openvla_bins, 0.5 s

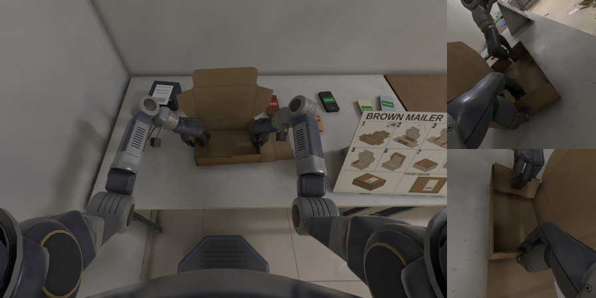R 130 -17 763, 1 64 77, -89 -36 30, 0, tips 11 39 124, 17 49 124, 7 45 62, -10 43 56, -22 42 50. L -98 -19 751, 13 50 86, -99 12 8, 24, tips 15 -28 123, 23 -67 125, 6 -68 125, -10 -41 63, -21 -39 57. Base. Head 0 59. Camera 683, 0 -51 -86

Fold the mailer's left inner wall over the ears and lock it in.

128 128 128 128 128 128 0 128 128 128 128 128 128 128 128 128 128 128 128 128 128 128 127 136 140 128 132 127 22 128 125 128 129 128 129 128 129 129 128 128 128 128 128 128 128 128 128 128 128
